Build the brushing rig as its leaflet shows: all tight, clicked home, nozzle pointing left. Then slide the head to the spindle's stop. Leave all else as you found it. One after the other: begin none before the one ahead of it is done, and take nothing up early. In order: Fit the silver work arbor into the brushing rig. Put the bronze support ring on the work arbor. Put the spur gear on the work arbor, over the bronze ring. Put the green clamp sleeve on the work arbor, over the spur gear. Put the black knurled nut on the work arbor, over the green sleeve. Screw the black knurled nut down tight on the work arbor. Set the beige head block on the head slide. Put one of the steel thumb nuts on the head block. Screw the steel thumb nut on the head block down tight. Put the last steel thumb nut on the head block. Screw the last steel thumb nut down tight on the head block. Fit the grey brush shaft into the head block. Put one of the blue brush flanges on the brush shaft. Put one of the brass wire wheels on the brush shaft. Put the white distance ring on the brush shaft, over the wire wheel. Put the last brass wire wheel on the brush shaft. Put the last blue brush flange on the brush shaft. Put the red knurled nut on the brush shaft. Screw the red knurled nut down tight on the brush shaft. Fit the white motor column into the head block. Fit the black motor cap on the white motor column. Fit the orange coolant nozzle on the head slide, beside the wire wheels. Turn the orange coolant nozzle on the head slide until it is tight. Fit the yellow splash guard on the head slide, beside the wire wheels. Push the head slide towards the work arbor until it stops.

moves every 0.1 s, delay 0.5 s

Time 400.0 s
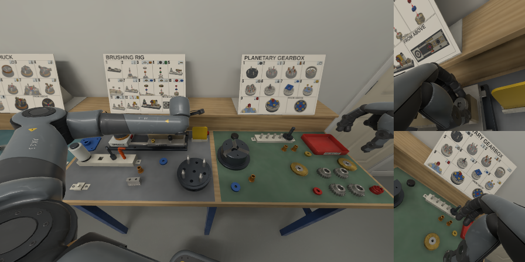C542 R611564317500600500509500600062t517507624i527586625m506586625r487540567e620526203 L479613379501600500538500407022t518473623i525436624m506434624r487460565e405553311 E515542

L498501501500538500500r500499497
L499501501500536500500
L499500502500539500500e511512513
L499500502499544500500r500499499e516525518
L499500502499548499500
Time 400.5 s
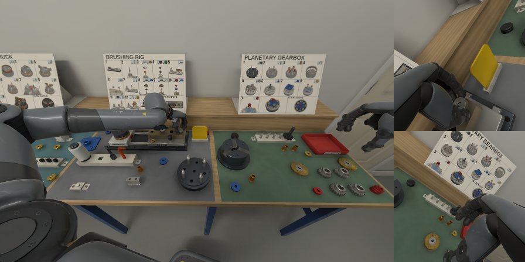C542 R611563317500600500509500600062t517507624i527586625m506586625r487540567e620526203 L479613378500600500441500420021t517472623i525436624m506434624r487459560e396544301 E515542

L500500501500552499500
L500500501500555500500
L501500501500557500500e552509530
L501500501499551500500
L501500500499530500500e532498514
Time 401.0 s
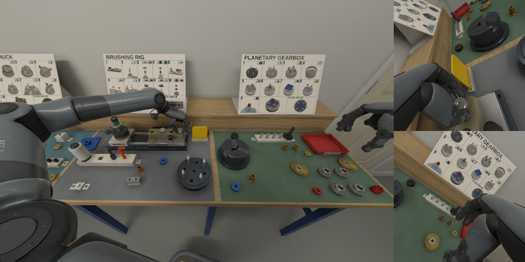C542 R611563317500600500509500600062t517507624i527586625m506586625r487540567e620526203 L478613378499600501402499479021t518472623i525436624m506434624r487458557e401548307 E515542

Lt497492497i500507498r500499500
L501499499
hold
Lt498494499i500503499m500502499
Lt500498500i500501500m500501500
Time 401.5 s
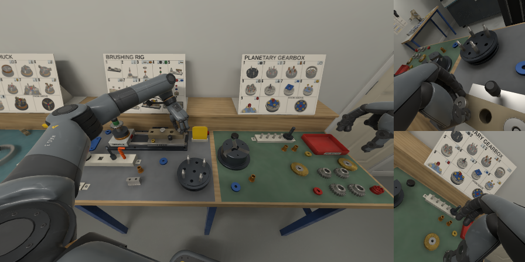C542 R611563317500600500509500600062t517507624i527586625m506586625r487540567e620526203 L477613378501600501427500569020t519472623i525435625m506434624r486458556e422556320 E515542

L501499500500493500500t501500500i500499500m500499500
L501500500500473500500t500501500i500498500m500498500
L501500500500461500500t498491498i500503499m500503499r500503510
L500499499500474499500t500478494i499511497m500510497r500503507
L500499499500492499500t503467487i499517495m500515494r500501503
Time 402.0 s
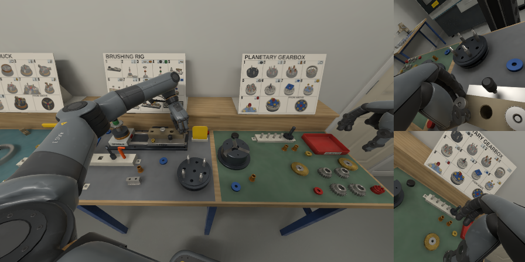C542 R611563317500600500509500600062t517507624i527586625m506586625r487540567e620526203 L478613378501600500433501574020t518472623i525436624m506435624r486457556e425555321 E515542

Lt505464485i498518494m500516493r500500497
L501499500500501500500i499518494m500517493
Lm500516493r500500497
L501499500500501500500t506465485
Lr500499498
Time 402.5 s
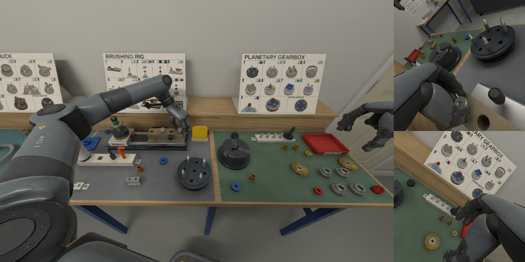C542 R611563317500600500509500600062t517507624i527586625m506586625r487540567e621526203 L478613378500600500409500543021t517472623i525435624m506435624r487460563e414554316 E515542

hold
hold
L501499500500510500500r500499498
L501500500500520500500e520501510
L501500500500525500500
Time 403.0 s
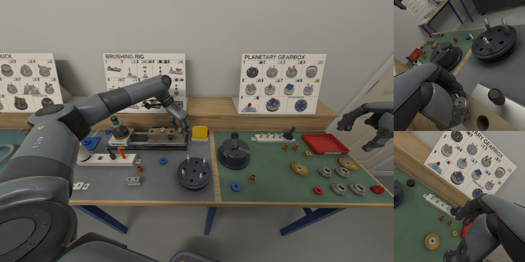C542 R611563317500600500509500600062t517507624i527586625m506586625r487540567e620526203 L478613378500600500410500543019t517471623i525436624m506436624r487459559e414554316 E515542

L500500499500525500500
L500500498500517500500
hold
Li498519492m500512494r500499500
hold
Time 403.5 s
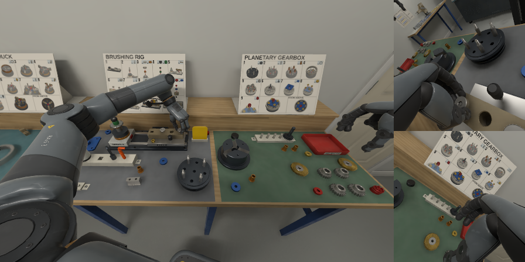C542 R611564317500600500509500600062t517507624i527586625m506586625r487540567e620526203 L478614378501600500419500559018t520471623i525436625m506437624r486458557e418555318 E515542

Lt499473490i499514495m500509496
Lt499491498i500505499m500503499r500501500
L500500499500501500500t500501500i500499500m500499500
Lt500501500i500499500m500499500
L500499499t500501500i500498500m500498500
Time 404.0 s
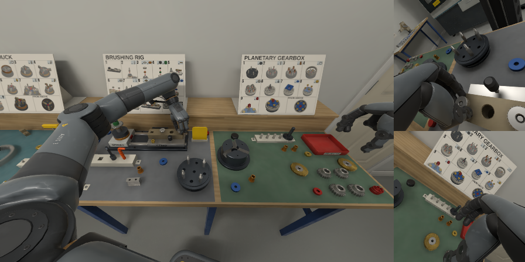C542 R611564317500600500509500600062t517507624i527586625m506586625r487540567e620526202 L478614378501600500432501573018t522471623i525436624m506438623r486457556e425556321 E515542

L499488499t499501500i500498500m500498500
L496476498500499500500t500502499i500497500m500497499
L485472493500491500500t497505499i500495500m500494500r500501504
L473475487500482500500t496504500m500494501r500501505e458483479
L462484482500475500500t496502500i500498500r500500507e446481468
L456493478499470500500t497500501r500501506
L453498477499468499500r500501505
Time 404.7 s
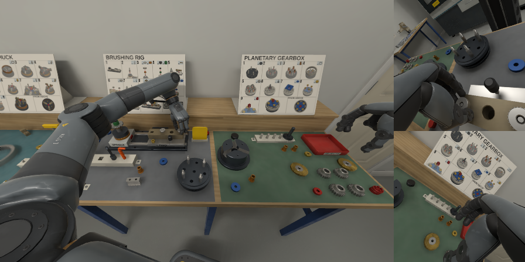C542 R611564317500600500509500600062t517507624i527586625m506586625r487540567e620526203 L478612378501600500432501574024t523475624i525433625m506436624r487458556e425556321 E515542

L454498477499469499500
L455498478499469500500t499500500
L455498478499469500500
L455498478500470499500
L454498478500470499500
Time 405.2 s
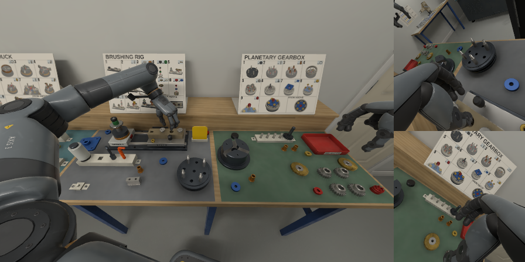C542 R611563317500600500509500600062t517507624i527586625m506586625r487540567e620526203 L463601371500600501411500546033t518479623i526428625m506429624r487459564e403546308 E515542

L454498477499469500500
L454497477499469500500
L455497478499469500500
L455498479499470500500
L456499479500471500500e511481461
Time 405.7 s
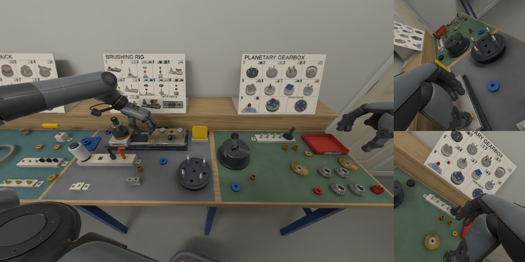C542 R611563317500600500509500600062t517507624i527586625m506586625r487540567e620526203 L439600359501600501401501490033t517478624i526429625m506429624r487460566e385532278 E515542

L459498481500473500500e509488464
L468498485500478500500e508492474
L478499489499485500500
L489500494499493501500
hold
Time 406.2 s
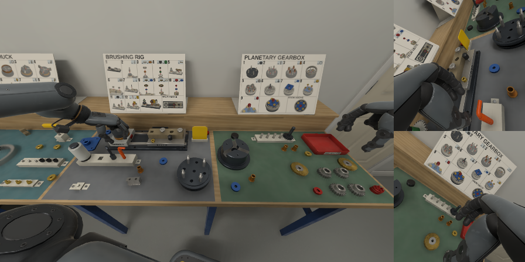C542 R611563317500600500509500600062t517507624i527586625m506586625r487540567e620526203 L416598348501600500419501441033t517478624i526429625m506429624r487460566e387516253 E515542

L500500501500500500500
hold
hold
L505509506
L509518511500500501500
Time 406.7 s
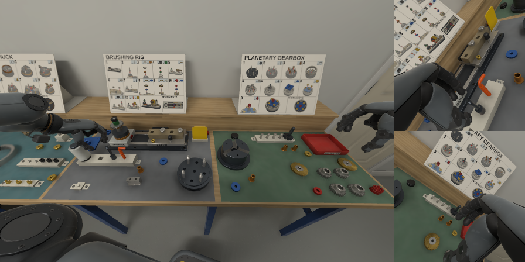C542 R611564317500600500509500600062t517507624i527586625m506586625r487540567e620526203 L399598340501600500449501414033t517478624i526429625m506429624r487460566e391512240 E515542

L509525511
L505529508
L502531503
L500531500
L500528499
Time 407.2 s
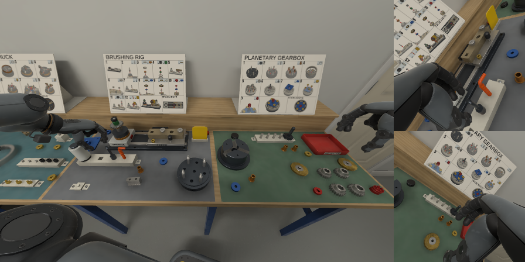C542 R611563317500600500509500600062t517507624i527586625m506586625r487540567e620526203 L400599341501600500449501414033t517478624i526429625m506429624r487460566e390512242 E515542

L500524500
L500518500
L500513500t500496500i500503500m500503500
L500507500t500490500i499508500m500508500
Lt500487500i499512500m500512500
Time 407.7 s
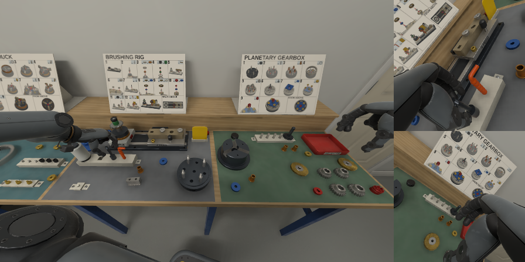C542 R611563317500600500509500600062t517507624i527586625m506586625r487540567e620526203 L402615344500600500449500414033t517478624i526429625m506429624r487460566e387515252 E515542

Lt500496499i500502500m500501500
Lt501491496i500503498m500502498r500500498
Lt502482493i500506497m500504496r500500497
Lt503477491i499510496m500509495
Li499510497m500507497r500500497
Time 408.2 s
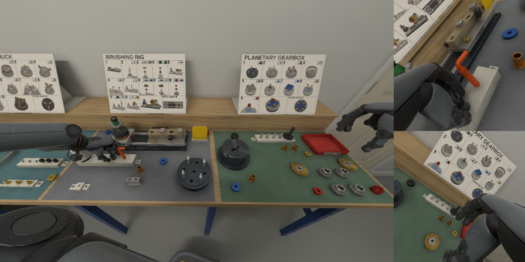C542 R611564317500600500509500600062t517507624i527586625m506586625r487540567e620526203 L402624344500600500449500414026t517475624i525432625m506432625r487460566e386518256 E515542

Li499511497m500507498r500500497
L501494501
L501489501r500500497
L501482501t503478492i499513496m500509497
L500478500
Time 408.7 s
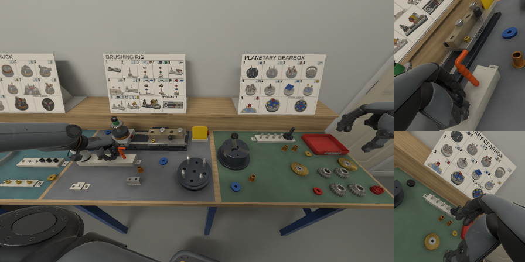C542 R611563317500600500509500600062t517507624i527586625m506586625r487540567e620526203 L402624344500600500449500414013t517467622i525436624m506439622r487460564e386518256 E515542

L500476499r500499498
L500477500
L500486500
L500495500499500500500m500509496r500499499
L500499500
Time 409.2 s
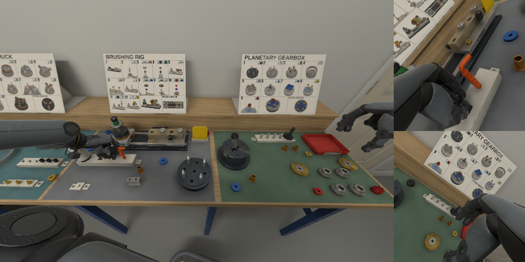C542 R611563317500600500509500600062t517507624i527586625m506586625r487540567e620526203 L402620344500600500449500414013t517467622i525436624m506439623r487460559e387517254 E515542

hold
L501498500
L504490503
L510481508
L519478517500498500500
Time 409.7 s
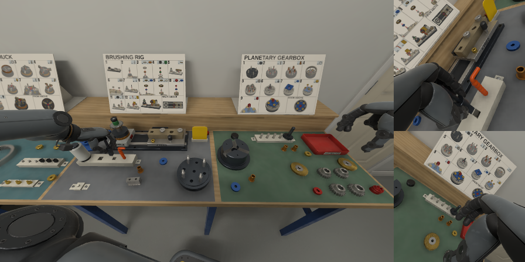C542 R611564317500600500509500600062t517507624i527586625m506586625r487540567e620526203 L402611344500600500449500414012t517467622i525436624m506439623r487459557e388514250 E515542

L528480524500497500500
L533483529501497500500t502479493r500499499
L535484531501497500500
L535485530501497500500e499506525
L534485530501497500500e496512525
